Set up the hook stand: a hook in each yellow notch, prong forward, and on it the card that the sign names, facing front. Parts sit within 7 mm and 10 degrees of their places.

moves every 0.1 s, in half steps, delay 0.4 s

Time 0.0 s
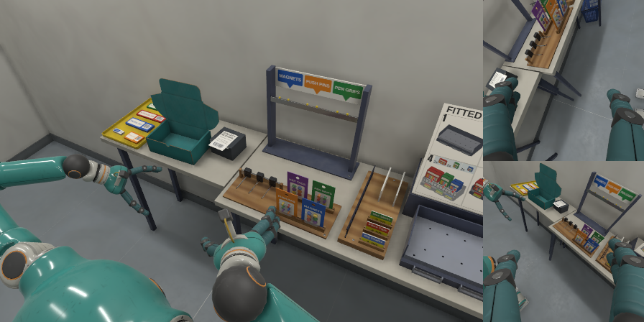C542 R488639352496555584595475520126t500425646i512574647m488574647e537660282 L410699440573566516480543412126t500575645i512426647m488426647e295658412

hold
R498494499 L500492500
R498478496501500498500e500480503 L500476500501500498500e498488499
R497460495e500464500 L498458499e497472497
R497446495503500500500e497452495 L498444499503500500500e498458496
R498448496e495452493 L498446499e500452494
R500456497e497458492 L501454498e501446493
R501464498501500498500e497464492 L500464500500500500500e501442490
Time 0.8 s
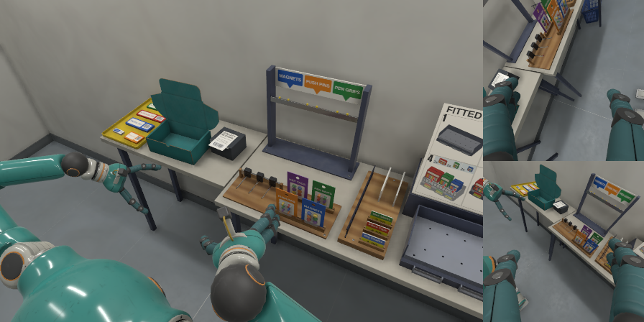C542 R487636351497554584595475520126t500425646i512574647m488574647e537659282 L410695440574565517481544412126t500575645i512426647m488426647e294658411

R500464500e496464489 L500464500e503432487
R500466503500500500500e496464489 L500468500e506418484
R503476505499500502500e497472492 L500478500497500500500e518394479
R508494509496500502500e501486498 L500498503496500502500e527398481
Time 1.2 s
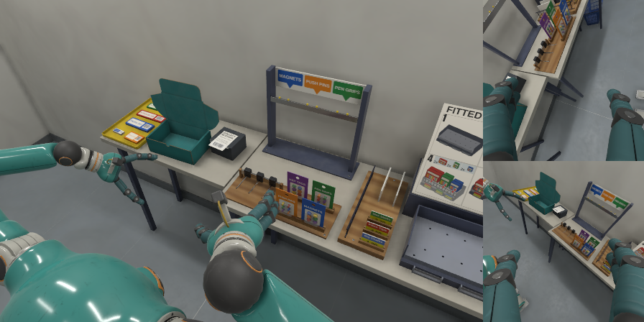C542 R487624350497553585594474520126t500425646i512574647m488574647e536647280 L410683440574565517481545413126t500575645i512426647m488426647e294644410

R506504508e502498501 L500508503
Re503504508 L500512503
R499498502
hold
